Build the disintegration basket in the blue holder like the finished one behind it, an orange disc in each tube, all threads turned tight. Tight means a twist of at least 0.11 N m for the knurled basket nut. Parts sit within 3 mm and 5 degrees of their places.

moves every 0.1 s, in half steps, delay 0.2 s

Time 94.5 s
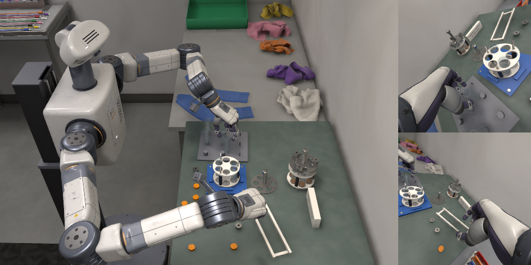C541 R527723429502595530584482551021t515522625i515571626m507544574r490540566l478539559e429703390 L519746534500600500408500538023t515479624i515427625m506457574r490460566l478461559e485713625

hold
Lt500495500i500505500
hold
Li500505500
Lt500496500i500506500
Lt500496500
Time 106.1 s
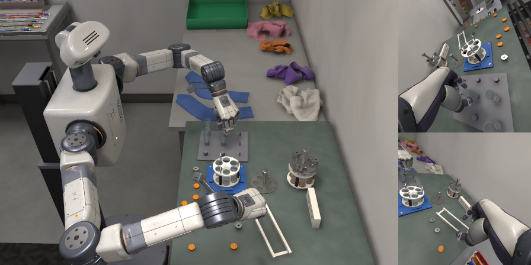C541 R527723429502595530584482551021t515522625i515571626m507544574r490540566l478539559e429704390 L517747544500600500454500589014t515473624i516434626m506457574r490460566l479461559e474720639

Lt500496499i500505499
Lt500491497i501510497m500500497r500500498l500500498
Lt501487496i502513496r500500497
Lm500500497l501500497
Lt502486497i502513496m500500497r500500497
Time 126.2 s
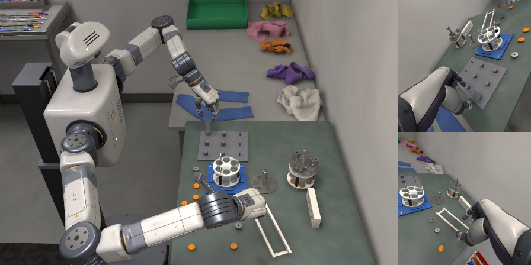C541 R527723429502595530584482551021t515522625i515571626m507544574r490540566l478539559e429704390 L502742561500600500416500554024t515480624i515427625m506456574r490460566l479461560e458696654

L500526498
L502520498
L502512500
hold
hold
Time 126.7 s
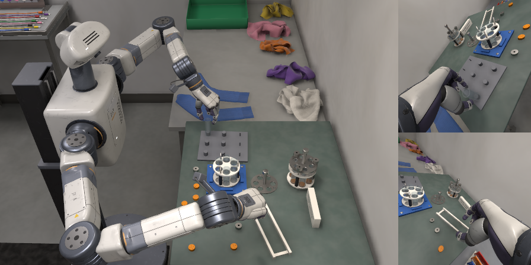C541 R527723429502595530584482551021t515522625i515571626m507544574r490540566l478539559e429704390 L502747561500600500416500554024t515480624i515427625m506456574r490460566l479461560e459697654

hold
Lt500495500i500505500
hold
Li500505500
Lt500496500i500505500
Li500505500
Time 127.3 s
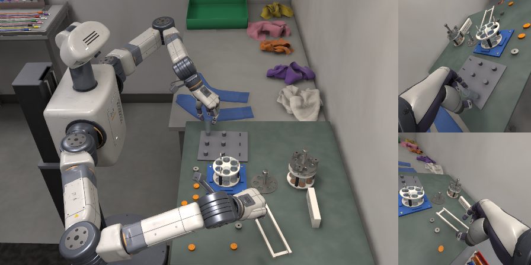C541 R527723429502595530584482551021t515522625i515571626m507544574r490540566l478539559e429704390 L502747561500600500416500554017t515476624i515431625m506456574r490460566l479461560e459697654

Lt500496500i500505500
Lt500496500i500505500
Lt500498499i500503499
Lt500494499i501507498m500500499r500500498l500500499
Lt501489497i502511496m500500497r500500497l500500497
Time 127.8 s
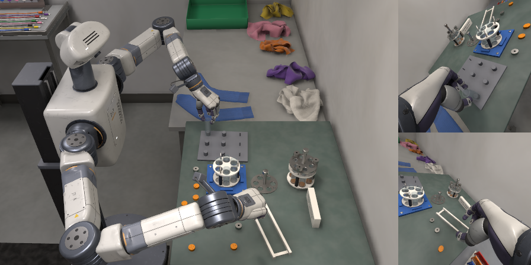C541 R527723429502595530584482551021t515522625i515571626m507544574r490540566l478539559e429704390 L502747561500600500416500554012t515473625i515436626m506456574r490460566l479461560e459697654

Lt501487496i502512496l501500497
Lt501486496i501512496m500500497r500500497
Lm500500497r500500497l501499497
Lt501487497m500500497
Li502512497m500500497r500500497l500500498
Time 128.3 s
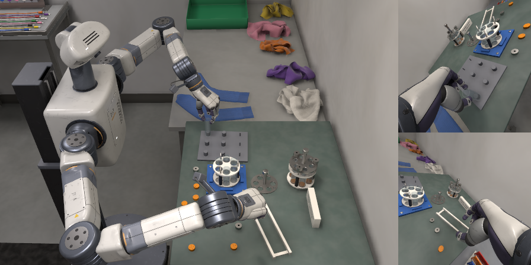C541 R527723429502595530584482551021t515522625i515571626m507544574r490540566l478539559e429704390 L502747561500600500416500554010t515472624i516437625m507456571r490460563l479461557e459697654

L500496500m500500497r500499497l500500498
L500482500
L500466500m500500497r500499497l500499498
L500456498
L499452494500496500500
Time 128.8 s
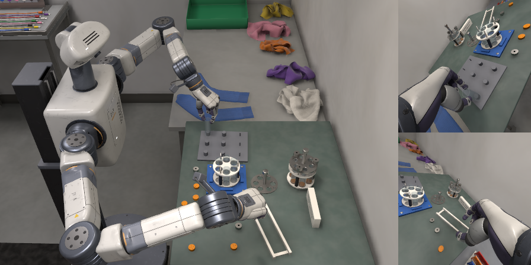C541 R527723429502595530584482551021t515522625i515571626m507544574r490540566l478539559e429704390 L502746561500600500416500554010t515471624i515437625m507456566r490459559l479460553e459697654

L503444478500484500500t502488497m500499498r500499499l500499499
L506440456500474500500e550450452
L511440427500466500500
L513450409500464500500
L515460397500462500500
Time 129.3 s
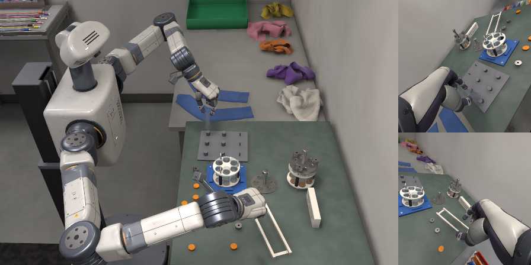C541 R526723429502595530584482551021t515522625i515571626m507544574r490540566l478539559e429704390 L503733557500600500411500546011t515471624i515437625m507455563r490458557l478459551e464690650

L515468397500462500500e575444369
L514472392500460500500e563444360
L514476392500460500500e550450355
L515480391500462500500e537462357
L514484392500462500500e524470358
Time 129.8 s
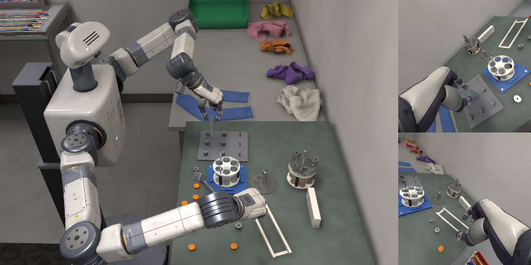C541 R527723429502595530584482551021t515522625i515571626m507544574r490540566l478539559e429704390 L506723532500600500401500515011t515471624i515437625m507455563r490458556l478459551e483676620

L515490391500462498500e515480356
L514500394498462498500e505490360
L511518408498466498500
L509534432498470500500
L507540463500480500500
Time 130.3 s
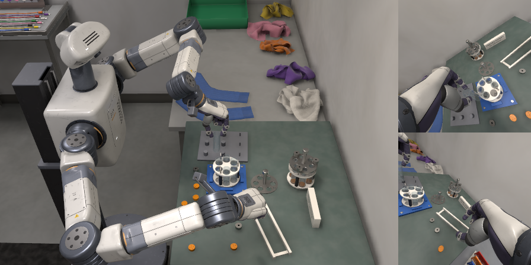C541 R527723429502595530584482551021t515522625i515571626m507544574r490540566l478539559e429704390 L510720506500600500402500482011t515471624i515437625m507455563r490458556l478459551e489669584

L503534486
L500520500
hold
hold
hold
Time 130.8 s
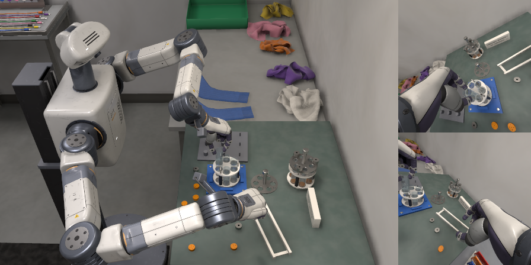C541 R527723429502595530584482551021t515522625i515571626m507544574r490540566l478539559e429704390 L511728496500600500406500467011t515471624i515437625m507455563r490458556l478459551e489673571

hold
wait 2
L500502500
L498508500
L498512500
L498512500
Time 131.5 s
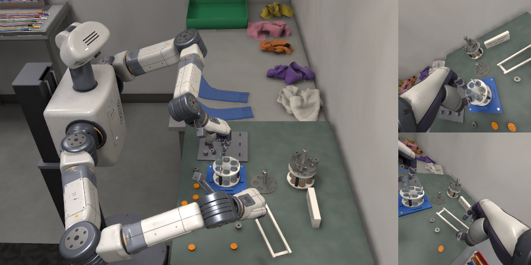C541 R527723429502595530584482551021t515522625i515571626m507544574r490540566l478539559e429704390 L511728496500600500405500467011t515471624i515437625m507455563r490458556l478459551e489673571

L500510500498498498500
L500510500
L500512500500500500500
L500510500
L500506500
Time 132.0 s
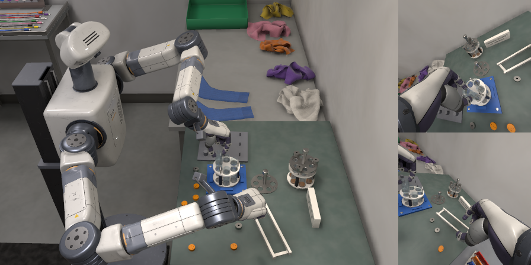C541 R527723429502595530584482551021t515522625i515571626m507544574r490540566l478539559e429704390 L511731496501600500406501467011t515471624i515437625m507455563r490458556l478459551e490674571

hold
hold
L500514500
L500528500
L500538500
L500538500e513542499
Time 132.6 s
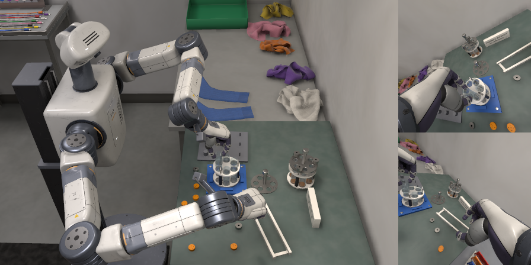C541 R527723429502595530584482551021t515522625i515571626m507544574r490540566l478539559e429704390 L511733496501600500406501467011t515471624i515437625m507455563r490458556l478459551e490675571

L500538500
L500536500
L500532500
L498526500e506528499
L498516500
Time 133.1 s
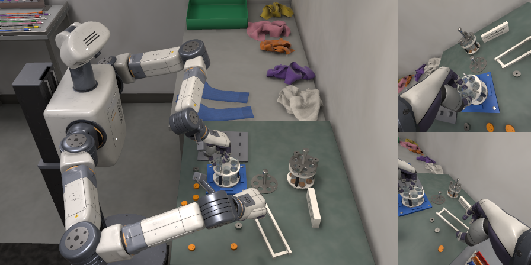C541 R527723429502595530584482551021t515522625i515571626m507544574r490540566l478539559e429704390 L511742496501600500406501467011t515471624i515437625m507455563r490458556l478459551e492683571

L500506500
hold
hold
hold
R493514503496500501500 Lt501494498i501506498
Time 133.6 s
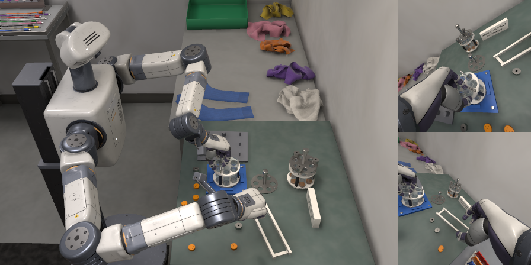C541 R527723429502595530584482551021t515522625i515571626m507544574r490540566l478539559e429704390 L511746496501600500406501467011t515471624i515437625m507455563r490458556l478459551e493687570

R485532503492502500500 Lt500499500i500501500
R476560505485504501500 L500496500t500502500i500498500
R470582505480508499500 L500492500t500504500i500496500
R472602508475508500500 L503472505498506498500t500508500i500491500m500500502r500501502l500501501
R475608509473508500500 L505452515497512497500m500501506r500501504l501503503
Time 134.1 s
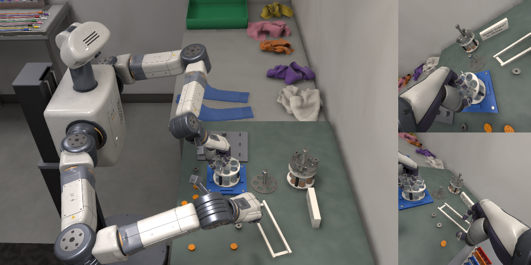C541 R523731429502597524585486550021t515522625i515571626m507544574r490540566l478539559e426705389 L511745496501600500406501467014t515473624i515435626m507455563r490458556l478459551e493687570

R484604509475508500500 L513438544493524496500t500503500l501502505
R490592506478506499500 L520438572491532496500m500500506r500501506
R497568503486504499500 L527446596489536495500m499500506
R499544504 L530458603489538495500r500501505l500500502e480498660
R500522500498502500500 L533466608489538495500m500501503r500500502e465506662
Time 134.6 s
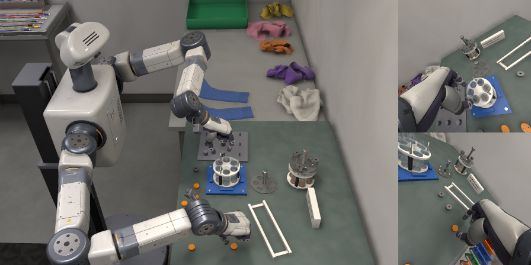C541 R519756430503600503588496547021t515522625i515571626m507544574r490540566l478539559e420707388 L514733506503600494401502484023t515479624i515427626m507456570r490460562l479461556e493682584

L533470608489538495500r500500502l500500502
L532474610489538495500
L532476610489538495500l500500502
L534478612489538495500
L532478610489538495500e417534610
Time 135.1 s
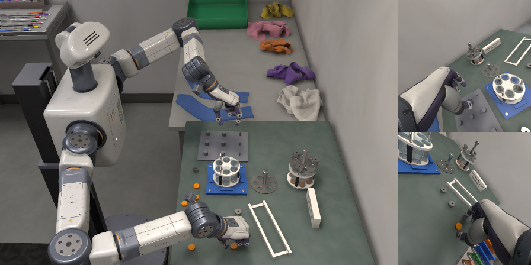C541 R519760430503600502589496546021t515522625i515571626m507544574r490540566l478539559e420708388 L521725532504599484402507516023t515479624i515426626m506457574r490460566l479461558e484685623

L532480610489538495500e417532594
L534480610489538493500e423534577
L532492602489536493500e436532557
L529504589491532494500e449532542
L519518560493524496500e468526525
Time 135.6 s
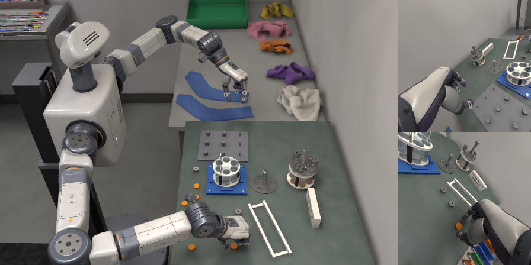C541 R519760430503600502589496546021t515522625i515571626m507544574r490540566l478539559e420708388 L529719559501596473412514546023t515479624i515426626m507457574r490460566l478461559e465694649

L509524531496516499500
L502518509
hold
hold
hold
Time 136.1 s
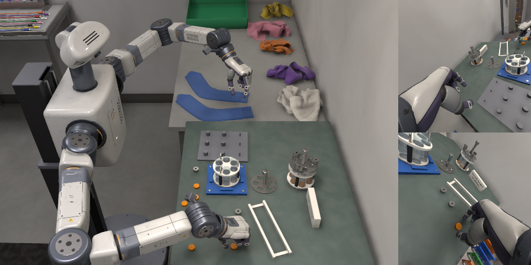C541 R519760430503600502589496546021t515522625i515571626m507544574r490540566l478539559e420708388 L533723569499595469420518558023t515479624i515426626m507457574r490460566l478461559e457700655

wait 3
R500512500
R502524500
R502528500
R502520500
R500512500
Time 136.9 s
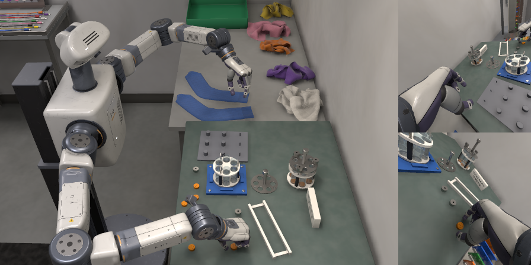C541 R519764430503600502589497546021t515522625i515571626m507544574r490540566l478539559e420708388 L533723569499595469420518558023t515479624i515426626m507457574r490460566l478461559e457700655

hold
hold
Rt500506500i500494500
hold
Rt500507500i500494500
Rt500506500i500494500
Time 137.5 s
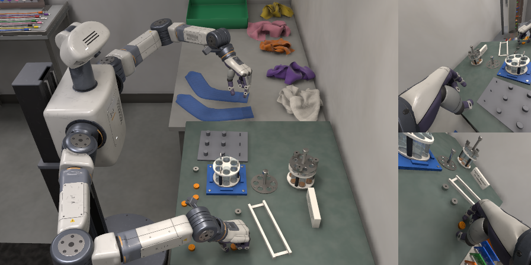C541 R519765430503600502589497546020t515522625i515570626m507544574r490540566l478539559e421709388 L533723569499595469420518558023t515479624i515426626m507457574r490460566l478461559e457700655

Rt500506500i500494500
Rt500506500i500493500
Rt500503499i500497499
Rt500506498i501494498m500500499r500500498l501500499
Rm500500497r500500497l500500498
